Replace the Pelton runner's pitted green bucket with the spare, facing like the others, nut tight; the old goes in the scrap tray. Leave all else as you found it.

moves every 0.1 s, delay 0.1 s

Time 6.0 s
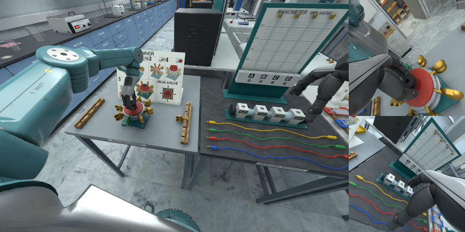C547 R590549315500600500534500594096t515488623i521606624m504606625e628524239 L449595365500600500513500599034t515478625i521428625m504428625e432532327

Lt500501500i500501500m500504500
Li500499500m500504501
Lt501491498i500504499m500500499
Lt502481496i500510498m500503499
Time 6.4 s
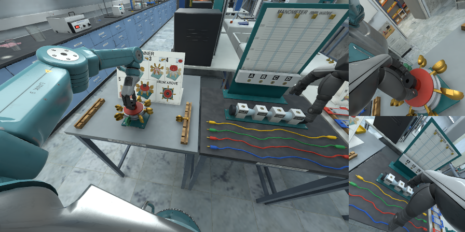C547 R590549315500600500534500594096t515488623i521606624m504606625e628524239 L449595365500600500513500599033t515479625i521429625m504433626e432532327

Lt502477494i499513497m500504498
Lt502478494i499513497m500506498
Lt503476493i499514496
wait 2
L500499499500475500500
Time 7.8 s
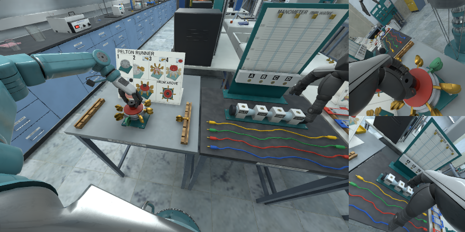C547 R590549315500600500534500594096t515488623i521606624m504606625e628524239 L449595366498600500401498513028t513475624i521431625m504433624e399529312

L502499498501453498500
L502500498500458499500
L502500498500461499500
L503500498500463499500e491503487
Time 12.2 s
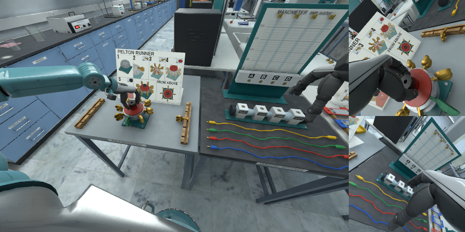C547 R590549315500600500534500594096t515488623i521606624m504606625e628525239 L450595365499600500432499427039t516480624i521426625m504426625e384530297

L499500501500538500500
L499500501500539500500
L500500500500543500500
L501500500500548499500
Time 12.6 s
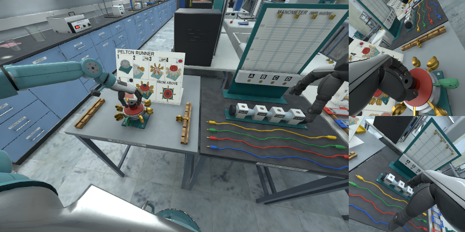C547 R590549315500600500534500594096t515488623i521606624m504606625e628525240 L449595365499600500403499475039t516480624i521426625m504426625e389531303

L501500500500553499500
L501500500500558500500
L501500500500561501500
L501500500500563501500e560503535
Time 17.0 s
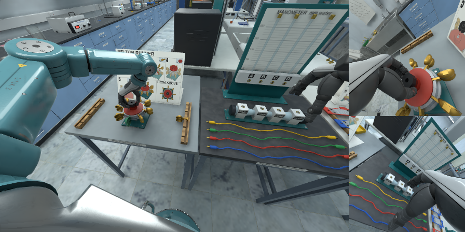C547 R590549315500600500534500594096t515488623i521606624m504606625e628525240 L449594365501600500591499541028t516475624i521431625m504433624e426526325

L501499501500475501500t499500500i500499500m500499500e517496504
L501500500500484501500t500501500i500499500m500499500e520482502
L500499500500490500500t501502500i500498500m500498500e516479500
Lt501502500i500498500m500497500
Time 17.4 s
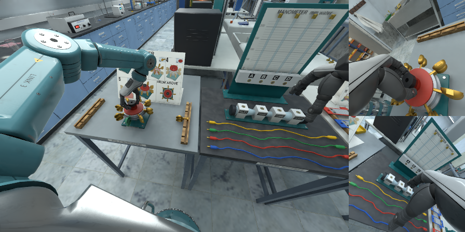C547 R590549315500600500534500594096t515488623i521606624m504606625e628525240 L450594365500600500577500564032t515477624i521429626m504432624e432524326

L499499501500499500500t501502500i499498500
hold
hold
L501500500500525500500i500499500m500498500
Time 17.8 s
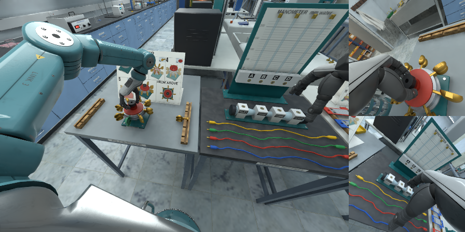C547 R590549315500600500534500594096t515488623i521606624m504606625e628525239 L449594365500600500575500566036t516479624i520427626m504429624e434521326

L500500499500550500500i501499500m500497501
L500500499500562500500t500501501e471488492
L500500499499562500500e463498490
L500500501500561500500e455506487
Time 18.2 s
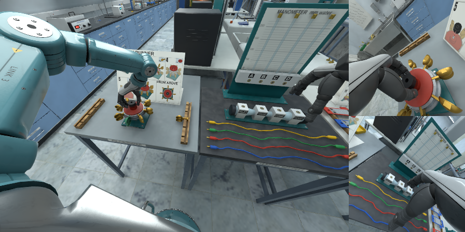C547 R590549315500600500534500594096t515488623i521606624m504606625e628525240 L449594365500600500600500492039t516480625i521426626m504426625e423517323

L500500501500561499500e449511482
Re500500500 L500500500500562499500e445517475
L500500499500562499500
L500500499500561500500e448519464
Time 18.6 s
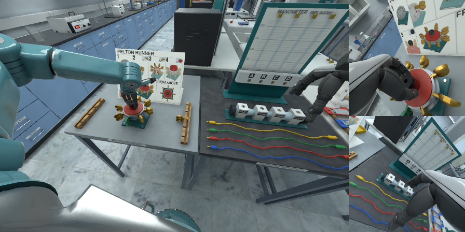C547 R590549315500600500534500594096t515488623i521606624m504606625e628525239 L450594365500600499565500424039t516480625i521426626m504426625e407521316

L500501500500560500500
L499501500500555499500
L499500501500550499500
L499501500500545499500
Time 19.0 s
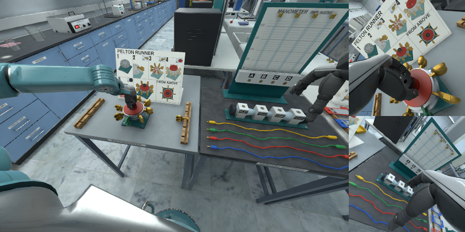C547 R590548315500600500534500594096t515488623i521606624m504606625e628524239 L450594365499600500487500401039t516480625i521426626m504426625e388528302

L499501501500541499500
L499500501499538499500
L499500501499538499500
L499500501500538500500
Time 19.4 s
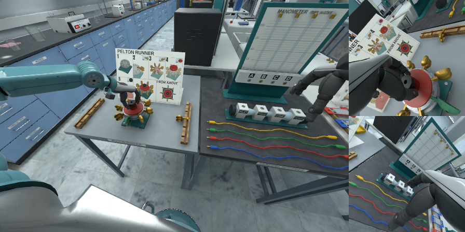C547 R590548315500600500534500594096t515488623i521606624m504606625e628524239 L449594365499600499429499430039t516480625i521426626m504426625e384530297

L500500501500538500500
L500500500500539500500
L500500500500544499500
L500500500500550499500
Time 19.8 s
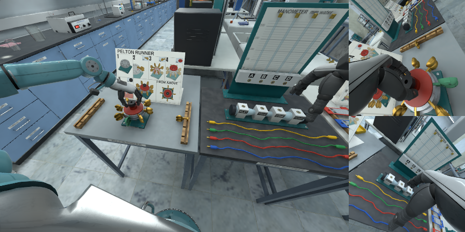C547 R590548315500600500534500594096t515488623i521606624m504606625e628524239 L449594365499600500404499471039t516480625i521426626m504426625e387530301

L501500501500556500500
L501500501500560500500
L501500500500562500500e556504537
L501500499500562501500
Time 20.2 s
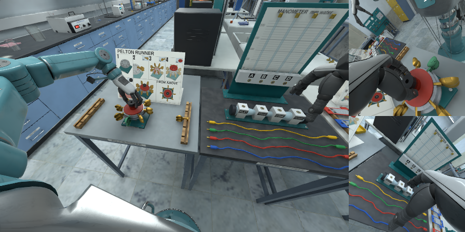C547 R590548315500600500534500594096t515488623i521606624m504606625e628524239 L449594365501600501413500550039t516480625i521426626m504426625e402533314

L500500500500562502500
L500500500500562502500e554500520
L500499500500554502500t499498500i500506500m500505500
L499499500500540502500
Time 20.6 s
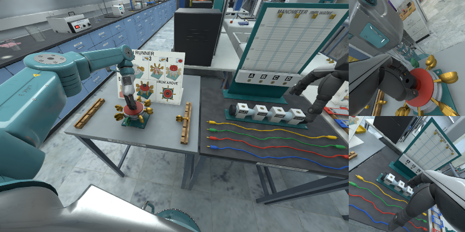C547 R590549315500600500534500594096t515488623i521606624m504606625e628524239 L450594365502600500483500599039t516480625i521426626m504426625e425534325

L499500500500523502500i500506500m500505500
L499500501500510501500t500497500i500502500m500501500
Lt501491498i500504499m500501499
Lt501487497i500508498m500502499
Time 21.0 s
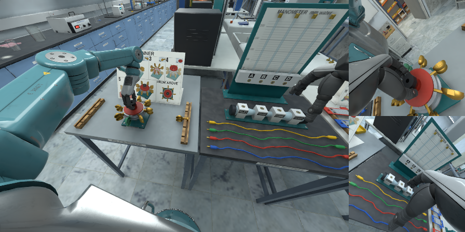C547 R590549315500600500534500594096t515488623i521606624m504606625e628524239 L450594365500600500513500599032t515478625i521430626m504431625e431534327

Lt500491498i500507498
Lt500492498i499508498
Lt501491498m500502499
Lt501489498i499509498
L499498499m500502500
hold
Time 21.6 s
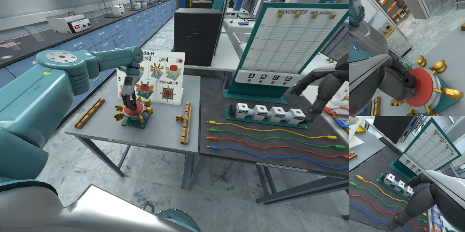C547 R590549315500600500534500594096t515488623i521606624m504606625e628524239 L449594365500600500513500599029t515476624i521431625m504433624e431534327

hold
Lt502487497i500510498m500502499
Lt503485497m500503499
L500499500500496500500t503483496i500512497
L500499500500475500500
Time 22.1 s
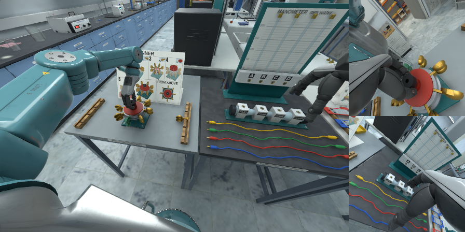C547 R590549315500600500534500594096t515488623i521606624m504606625e628524239 L449594365500600500512500599029t514477624i521432626m504434625e430533326

L499499500500453500500e477502494
L499499499500441500500
L499499499500438500500e447496481
L499499499500437500500
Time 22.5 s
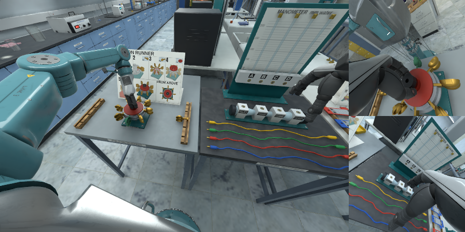C547 R590549315500600500534500594096t515488623i521606624m504606625e628524239 L449594365499600501449499586028t514476624i522432625m504434625e422534324

L499499499500437500500
L499499498500437499500e443494461
L500499498501438499500
L500499498501445499500
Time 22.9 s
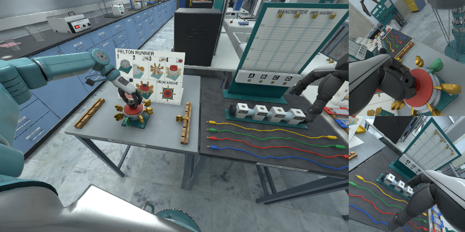C547 R590549315500600500534500594096t515488623i521606624m504606625e628525239 L449594366498600500401499513028t513476624i522432625m504433625e399532312

L500499498500452499500t506484496i499511497
L501499498500457499500
L501499497501459499500
L502499497501461499500
